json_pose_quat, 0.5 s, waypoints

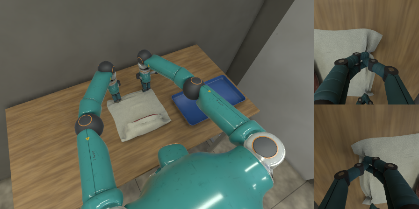R 621 -95 40, -3 4 -100, -100 0 3, 0, tips 0 -3 145, 12 2 146, -12 4 147. L 614 78 49, 0 -4 -100, 100 0 0, 0, tips 0 -1 143, 12 -3 145, -12 -3 146. Base. Camera 23 143 869, 47 -26 -84, -43 -90 4
{"right": {"position": [0.621, -0.095, 0.040], "rotation": [0.005, -0.705, 0.709, 0.023], "gripper": 0.000, "thumb": [0.000, -0.003, 0.145], "index": [0.012, 0.002, 0.146], "middle": [-0.012, 0.004, 0.147]}, "left": {"position": [0.614, 0.078, 0.049], "rotation": [0.013, 0.706, 0.708, -0.013], "gripper": 0.000, "thumb": [0.000, -0.001, 0.143], "index": [0.012, -0.003, 0.145], "middle": [-0.012, -0.003, 0.146]}, "base": [0.000, 0.000, 0.000]}

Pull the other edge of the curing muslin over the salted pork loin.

{"right": {"position": [0.620, -0.095, 0.037], "rotation": [0.005, -0.705, 0.709, 0.024], "thumb": [0.000, -0.004, 0.145], "index": [0.012, 0.004, 0.146], "middle": [-0.012, 0.003, 0.147]}, "left": {"position": [0.613, 0.078, 0.046], "rotation": [0.011, 0.706, 0.708, -0.013], "gripper": 0.001, "thumb": [0.000, 0.005, 0.143], "index": [0.012, -0.004, 0.146], "middle": [-0.012, -0.004, 0.146]}}
